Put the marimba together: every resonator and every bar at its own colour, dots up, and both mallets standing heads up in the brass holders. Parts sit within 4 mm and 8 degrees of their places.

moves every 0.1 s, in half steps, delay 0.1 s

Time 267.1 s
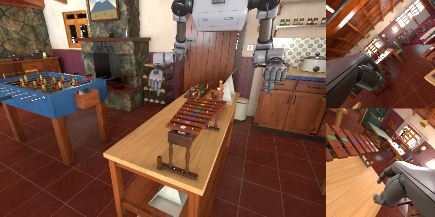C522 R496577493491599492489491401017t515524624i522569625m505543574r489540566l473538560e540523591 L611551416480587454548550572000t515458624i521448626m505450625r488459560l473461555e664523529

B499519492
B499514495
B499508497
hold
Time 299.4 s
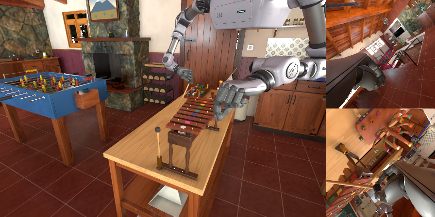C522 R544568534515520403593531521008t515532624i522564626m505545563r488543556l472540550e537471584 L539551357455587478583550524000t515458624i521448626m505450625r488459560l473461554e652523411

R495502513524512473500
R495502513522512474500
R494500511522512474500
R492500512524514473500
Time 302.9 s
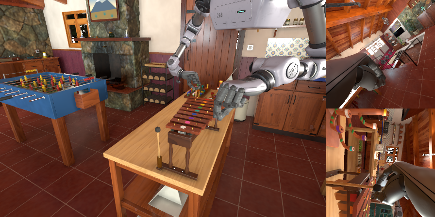C522 R554576522513550414598480503008t515532624i522564626m505545563r488543556l472540550e555484582 L539551357455587478583550524000t515458624i521448626m505450625r488459560l473461554e652523411

R500504500
R500508500
R500508500
R500510500
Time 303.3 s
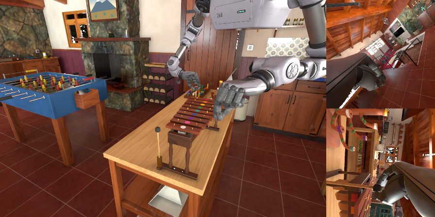C522 R554577522513550414598480503008t515532624i522564626m505545563r488543556l472540550e557486582 L539551357455587478583550524000t515458624i521448626m505450625r488459560l473461554e652523411

R499510501
R500510500
R500510500
R500510500
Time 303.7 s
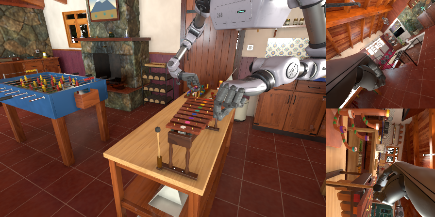C522 R553580523513550414598480503008t515532624i522564626m505545563r488543556l472540550e559489580 L539551357455587478583550524000t515458624i521448626m505450625r488459560l473461554e652523411

R500508500t503509498i499489497
R500510500
R500510500
R500510500
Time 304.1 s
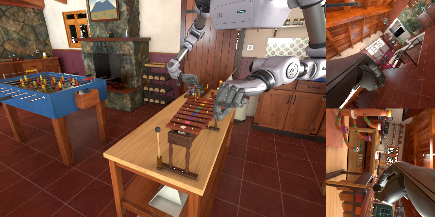C522 R554582523513550414598480503008t515531624i522564626m505545563r488543556l472540550e561492579 L539551357455587478583550524000t515458624i521448626m505450625r488459560l473461554e652523411

R500512500
R500512500
R500512500
R500512500
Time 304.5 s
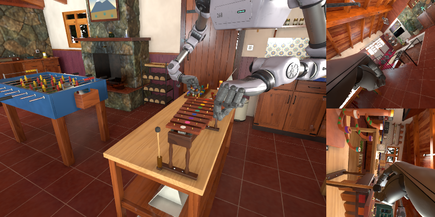C522 R553585523513550414598480503008t515531624i522564626m505545563r488543556l472540550e563495577 L539551357455587478583550524000t515458624i521448626m505450625r488459560l473461554e652523411

R500512500
R500512500
R500510500
R500512500
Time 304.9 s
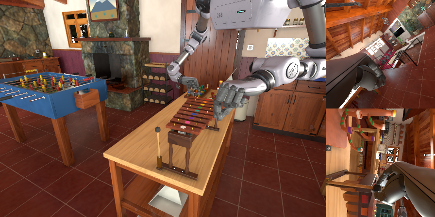C522 R554587523513550414598480503008t515531624i522564626m505545563r488543556l472540550e565498576 L539551357455587478583550524000t515458624i521448626m505450625r488459560l473461554e652523411

R500512500
hold
hold
R500500500
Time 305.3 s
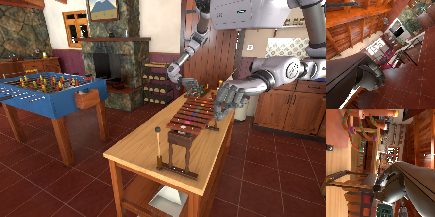C522 R553588523513550414598480503008t515531624i522564626m505545563r488543556l472540550e565500574 L539551357455587478583550524000t515458624i521448626m505450625r488459560l473461554e652523411

hold
Rt501508498i499493498
Rt501503499i500497499
Rt500499500i500501500
hold
Rt500499500i500501500
Rt500499500
Rt500497500i500502500
Rt500495500i500504500m500499503r500499503l500499502
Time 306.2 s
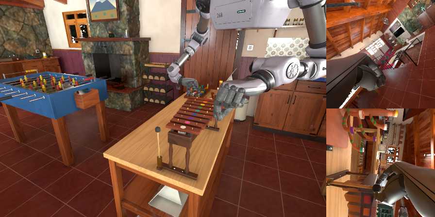C522 R553588523513550414598480503012t515528624i522566626m505545563r488543556l472540550e566500574 L539551357455587478583550524000t515458624i521448626m505450625r488459560l473461554e652523411

Rt500495500m500499507r500499505l501498505
Rm500498507r500499505l501498507
Rm500499507r500499506
Rm500500505r500499505l500500504
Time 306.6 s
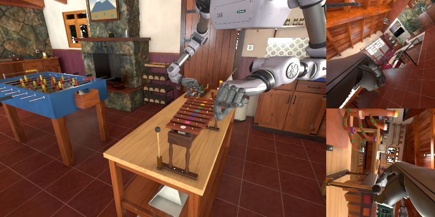C522 R553588523513550414598480503017t515524624i522569626m505543570r488541561l473538557e566500574 L539551357455587478583550524000t515458624i521448626m505450625r488459560l473461554e652523411

Rr500499504
R500490500r500499503
R500476500m500500501l500500501
R500454500r500500501
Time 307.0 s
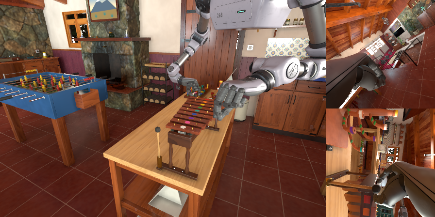C522 R554587522513550414598480503018t515524624i522570626m505544574r489540566l473538559e564498576 L539551357455587478583550524000t515458624i521448626m505450625r488459560l473461554e652523411

R502432496496500498500
R507420478487500498500
R513420455479500498500t500499500i500501500
R519426444475500496500t500495500i500505500
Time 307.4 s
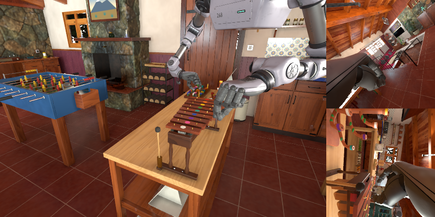C522 R555570517514543411598479505018t515523624i522570626m505543574r489540566l473538559e553482583 L539551357455587478583550524000t515458624i521448626m505450625r488459560l473461554e652523411

R518432446476500495500t500492500i501508500
R513446455479500495500t500489500i501510500
R510460466483500496500t500488500i501511500
R508474479489500499500t500488500i501511500
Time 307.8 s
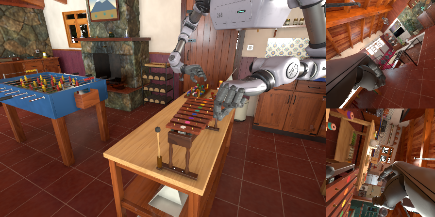C522 R558559508515531406597477508031t515515624i523579626m505543574r489540566l473538559e549478584 L539551357455586478583550524000t515458624i521448626m505450625r488459560l473461554e652523411

R503486489494500500500i501508500
hold
R501498499
hold
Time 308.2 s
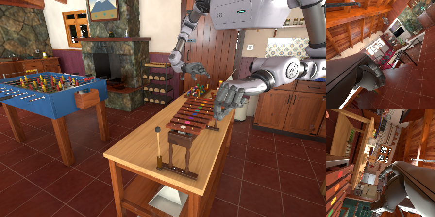C522 R559556506515527405597477509046t515505624i524588626m505543574r489540566l473538559e548477584 L539551357455587478583550524000t515458624i521448626m505450625r488459560l473461554e652523411

R500500500
hold
hold
hold
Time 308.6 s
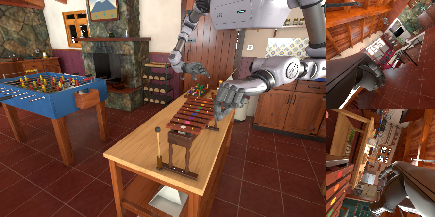C522 R559556506515527405597477509046t515504624i524588626m505543574r489540566l473538559e548477584 L539551357455587478583550524000t515458624i521448626m505450625r488459560l473461554e652523411

hold
hold
hold
hold
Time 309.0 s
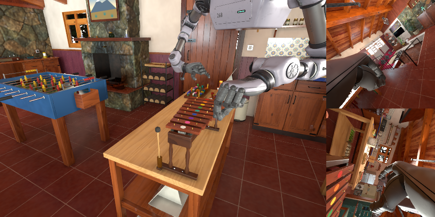C522 R559556506515527405597477509046t515504624i524588626m505543574r489540566l473538559e548477584 L539551357455587478583550524000t515458624i521448626m505450625r488459560l473461554e652523411

done
